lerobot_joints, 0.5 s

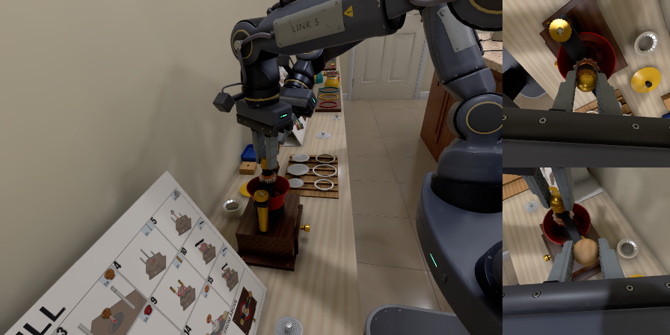R joints 11 23 22 101 25 38 -79, 516 -56 1019, 31 70 -64, 92 -40 0, 29. L joints -35 40 -13 70 -10 79 79, 516 39 1011, 0 0 -100, 80 -60 0, 24. Torso joints 460. Base. Camera 394 531 1285, 26 -83 -50, -96 -25 -9
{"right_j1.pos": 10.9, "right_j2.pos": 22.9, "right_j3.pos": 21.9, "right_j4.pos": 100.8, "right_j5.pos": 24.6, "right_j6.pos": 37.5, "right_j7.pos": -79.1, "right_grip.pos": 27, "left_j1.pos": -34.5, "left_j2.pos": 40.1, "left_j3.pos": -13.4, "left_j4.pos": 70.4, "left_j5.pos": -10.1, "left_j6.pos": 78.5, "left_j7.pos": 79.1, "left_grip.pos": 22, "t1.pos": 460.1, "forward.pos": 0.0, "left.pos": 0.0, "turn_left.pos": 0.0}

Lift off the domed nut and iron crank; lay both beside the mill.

{"right_j1.pos": 10.9, "right_j2.pos": 22.9, "right_j3.pos": 21.9, "right_j4.pos": 100.8, "right_j5.pos": 24.6, "right_j6.pos": 37.6, "right_j7.pos": -79.1, "right_grip.pos": 16, "left_j1.pos": -42.6, "left_j2.pos": 42.5, "left_j3.pos": -28.2, "left_j4.pos": 70.5, "left_j5.pos": -0.3, "left_j6.pos": 77.9, "left_j7.pos": 138.1, "left_grip.pos": 14, "t1.pos": 459.9, "forward.pos": 0.2, "left.pos": 0.1, "turn_left.pos": 0.0}
